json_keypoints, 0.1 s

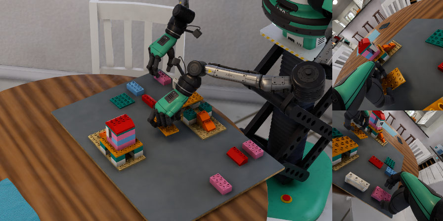R 426 -259 54, 0 0 -100, 100 2 0, 39, tips 15 20 124, 24 74 125, 6 74 125, -10 40 66, -21 39 59. L 594 -5 49, 0 0 -100, -99 11 0, 19, tips 17 -23 107, 17 -70 108, 6 -44 66, -10 -41 58, -21 -40 53. Base. Camera 1375 1079 1162, -46 -64 -62, -81 58 1
{"right": {"points": [426.2, -258.8, 174.3, 396.7, -259.7, 54.3, 455.7, -258.3, 54.2], "thumb": [15.3, 19.9, 124.1], "index": [23.6, 74.2, 125.2], "middle": [6.1, 73.9, 125.3], "ring": [-10.0, 40.2, 66.1], "little": [-21.0, 38.8, 59.2]}, "left": {"points": [593.7, -4.9, 169.3, 574.5, -2.8, 49.3, 613.3, -7.0, 49.4], "thumb": [16.5, -22.9, 106.6], "index": [16.8, -70.3, 107.6], "middle": [6.3, -43.6, 65.6], "ring": [-9.5, -40.8, 58.2], "little": [-21.2, -39.9, 52.9]}, "base": [0.0, 0.0, 0.000]}

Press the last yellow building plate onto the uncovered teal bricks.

{"right": {"points": [425.9, -258.0, 174.8, 396.2, -259.5, 54.8, 455.9, -258.0, 54.8], "thumb": [15.8, 19.3, 124.3], "index": [23.6, 75.0, 125.5], "middle": [6.0, 73.9, 125.3], "ring": [-10.1, 40.4, 66.4], "little": [-20.7, 38.9, 59.3]}, "left": {"points": [567.4, -4.6, 198.0, 556.6, 0.2, 77.9, 578.6, -9.5, 78.0], "thumb": [17.5, -26.9, 105.6], "index": [16.9, -67.3, 106.4], "middle": [6.3, -44.6, 65.3], "ring": [-10.5, -41.8, 57.2], "little": [-21.0, -40.6, 52.2]}, "base": [-0.1, -0.1, 0.000]}
